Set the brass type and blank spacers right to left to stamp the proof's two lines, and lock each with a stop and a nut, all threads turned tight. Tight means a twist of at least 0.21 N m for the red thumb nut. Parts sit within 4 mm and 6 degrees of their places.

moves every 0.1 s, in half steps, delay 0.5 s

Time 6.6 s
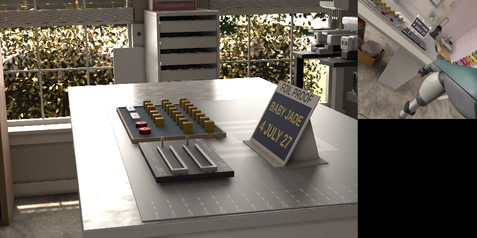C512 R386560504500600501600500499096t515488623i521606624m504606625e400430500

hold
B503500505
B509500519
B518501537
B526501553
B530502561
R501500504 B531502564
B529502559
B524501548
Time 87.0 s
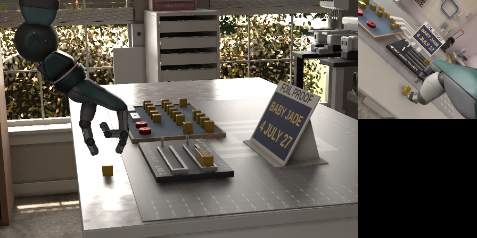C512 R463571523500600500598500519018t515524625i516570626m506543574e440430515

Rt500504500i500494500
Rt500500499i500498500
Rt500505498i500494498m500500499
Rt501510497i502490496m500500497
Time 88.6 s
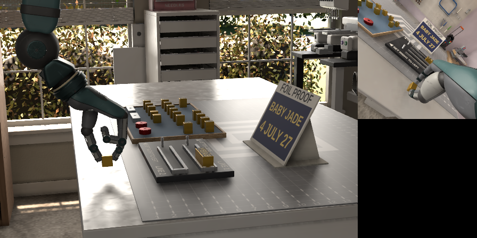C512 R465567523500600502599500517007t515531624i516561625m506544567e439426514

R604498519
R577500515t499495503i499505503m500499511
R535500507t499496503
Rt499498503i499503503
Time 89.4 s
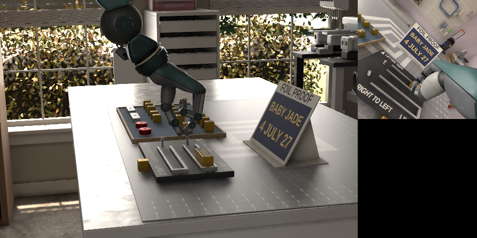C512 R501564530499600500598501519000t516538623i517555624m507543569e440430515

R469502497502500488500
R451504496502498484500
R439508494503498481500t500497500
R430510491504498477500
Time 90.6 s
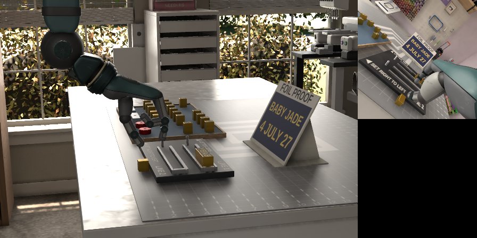C512 R481568528523597505595476519016t515525625i515569626m506544574e441437516

R500504500t500506500i500493500
R500502500t500505500
Rt500503499i501494498m500500499
Rt500506498i501491497m500500497
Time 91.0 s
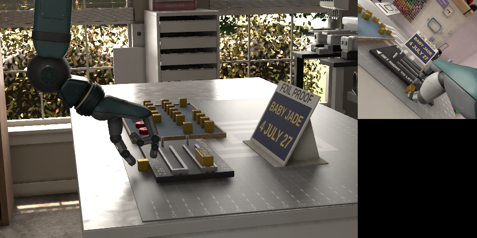C512 R479576528526597505595474520015t515526625i515568626m506544574e442444516

hold
Rt500507498i501493498m500500497
Rt501507498m500500497
R497502499
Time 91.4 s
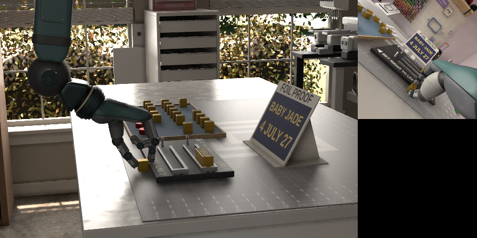C512 R479576528526597505595474520008t515530625i515563627m506544574e442445516

R496500500m500500497
R490500497
R484500498i501492498m500500497
R481500497
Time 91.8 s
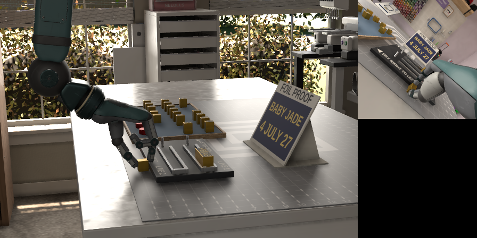C512 R479576528526597505595474520008t515530624i515562626m507544570e442445516

R483500496m500500497
R486500497
R488502498
Rt500504499i501495499
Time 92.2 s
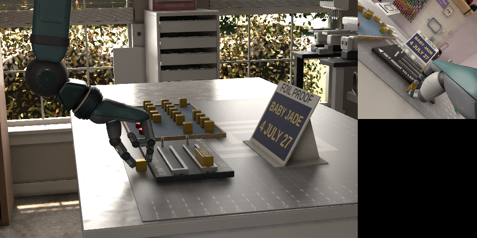C512 R477576527525597505595474520008t515530624i515562626m507544567e442445516

Rt500501500i500499500m500500501
Rt500498500i500501500
Rt500496500i500503500
Rt500493500i500507499m500500501
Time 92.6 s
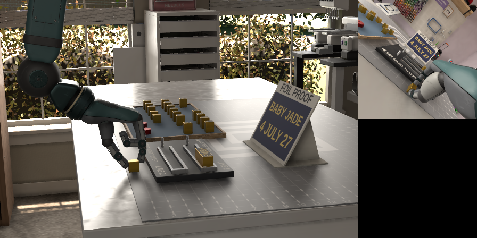C512 R474576527526597505595474520008t515530624i515562626m507544565e442445516

Rt500495500i500507499m500500502
Rt500498500i500504499
Ri500501500m499500506
hold
Ri500499500m500500505
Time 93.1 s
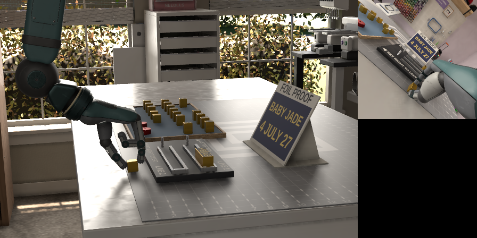C512 R474577527525597505595474520013t515527624i515566626m507544566e442445516

R500500500498500505500m500500503
R503500501497500519500
R505498502494500528500
R507496501493500531500
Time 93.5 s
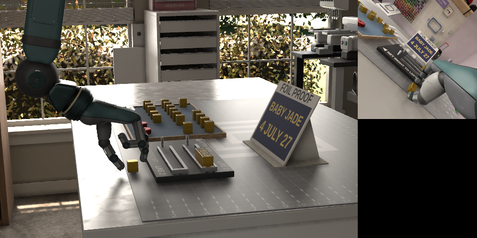C512 R474577527525597505595474520018t515525624i515570625m506544571e442445516

R504498500494500528500
R503498501496500517500
R502498499499500507500
R500500500
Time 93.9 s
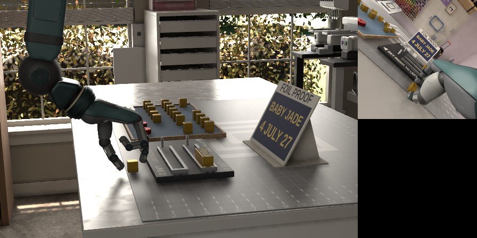C512 R474577527514599503597486520017t515525624i515569625m506544574e442440516

R500500500
hold
hold
R502502499t500501500
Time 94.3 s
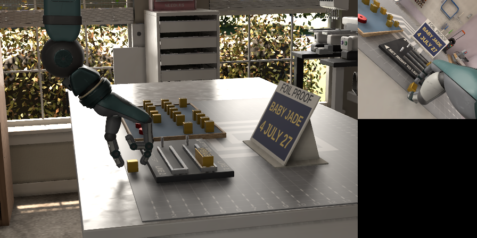C512 R474576527501600500598499521017t515525624i515569625m506544574e441436516

Rt500505499i500496499m500500499
Rt500504500i500496500m500500501
Rt500504500
Rt500503501i500497501m500500501
Rt500503500i500496500
Rt500504500i500495500
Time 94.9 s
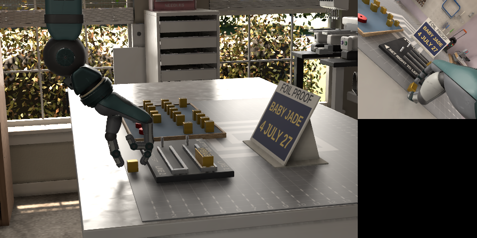C512 R474577527500600500598500520016t515525624i515569625m506544574e441436516

Rt500501500i500494500
Rt500503499i500497499
Rt500508497i501493497m500500498
Rt501514496i502489496m500500497
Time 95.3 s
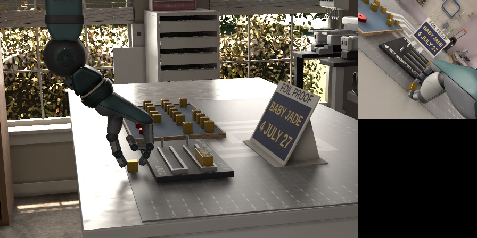C512 R474577527500600500598500520009t515530625i516564626m506544574e441436516

Ri502488496m500500497
Rm500500497
Rm500500497
Rm500500497
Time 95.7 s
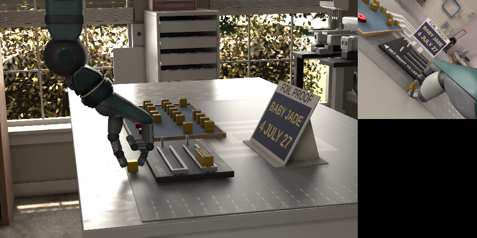C512 R474577527500600500598500520008t515530625i515562626m506544574e441436516

Rm500500497
hold
Rm500500497
R500498500
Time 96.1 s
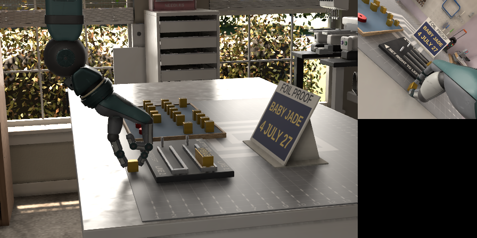C512 R474577527500600500598500520006t515532624i516562625m506544569e441436516

R500490500m500500497
R500478500
R502458499
R507446501m500501498
R535448506
R565458513
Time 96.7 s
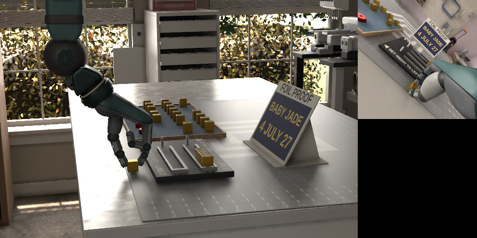C512 R474576527500600500598500520006t515532624i516562625m506544565e441435516

R587476517
R594492519
R588498516
R579498514
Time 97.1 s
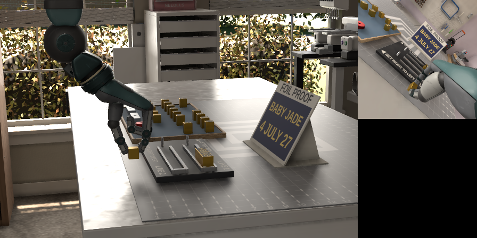C512 R476568527500600500598500520006t515532624i516562625m507545563e438426515

R562498510
R544500508
R523500504
R507500501
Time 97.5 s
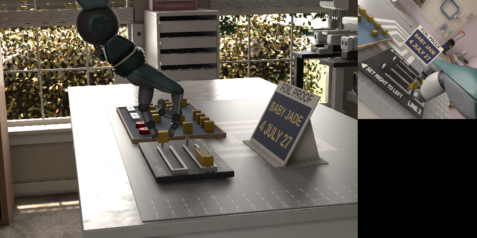C512 R496563531500600500598500520007t515532624i516562625m507545562e439428515

hold
hold
R499508498500502500500
R499518498502502499500
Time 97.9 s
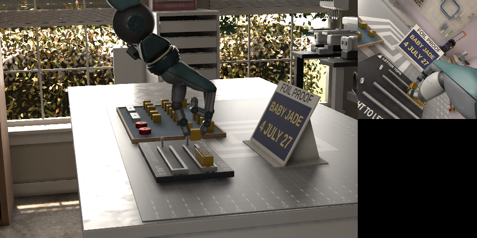C512 R506563533500600500598500520007t515532624i516562625m507545562e440432516

R500528500502502499500
R500536500
R500532500
R500522500500502500500
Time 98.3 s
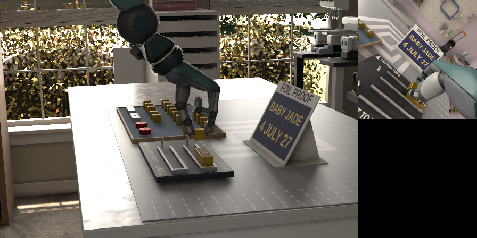C512 R506564533500600500598500520007t515532624i516562625m507545562e440432516

R499510498
R500506496
R500504496
R501504497
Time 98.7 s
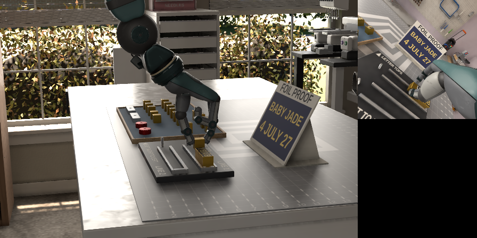C512 R506571533500600501598500519007t515532624i516562625m507545562e441439516

hold
hold
hold
Rt501506498i501494498
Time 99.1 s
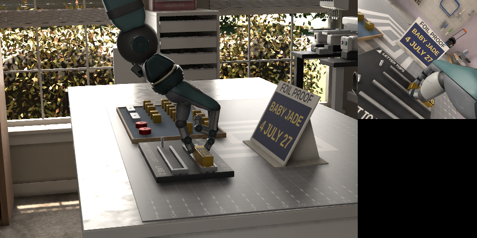C512 R507573532500600501598500518007t515532624i516562625m507545562e442440515

R500500500t500501500i500500501
Rt500498500i500502500
Rt500496500i500504500
Rt500493500i500506499m500500502
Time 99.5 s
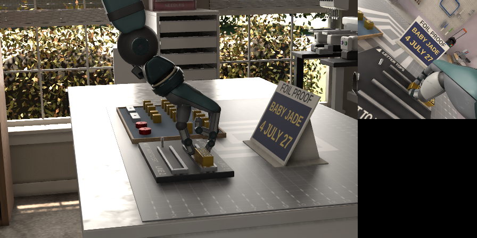C512 R507573532500600501598500518007t515532624i516562625m507545562e442441515

Rm500498507
Rm500499508
Rt500499500m500499507
Rm500500505
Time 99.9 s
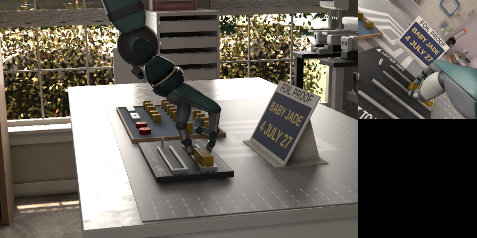C512 R507573532500600501598499518012t515529624i516565625m507545562e442441515

R498498501m500500502
R498490501m500500502
R501480502
R505468502m500500502
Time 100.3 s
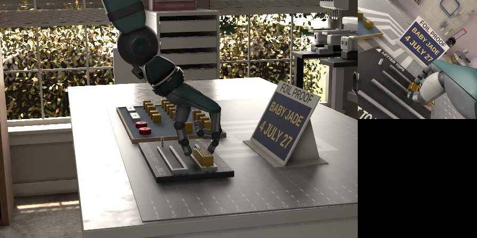C512 R507573532500600501598499518018t515524624i516569625m507544570e442441515

R513456501
R526460500498498501500
R539476502
R536492503
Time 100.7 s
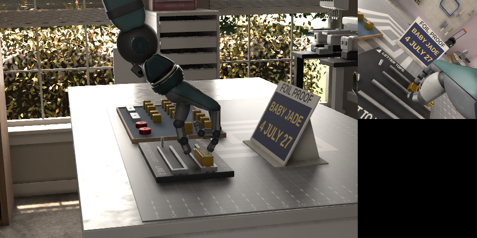C512 R507571532500600501598499518018t515524624i516569625m507543573e442439515

R518498501
hold
R500498500
hold
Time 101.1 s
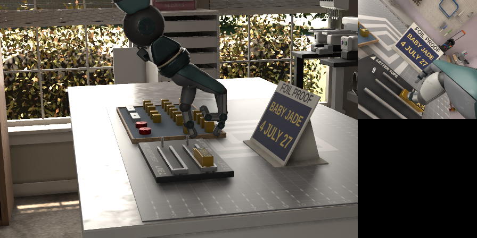C512 R512563532500600500598500519018t515524624i516569625m507543574e441435515

B503500500
B512500500
B525500500
B538500500
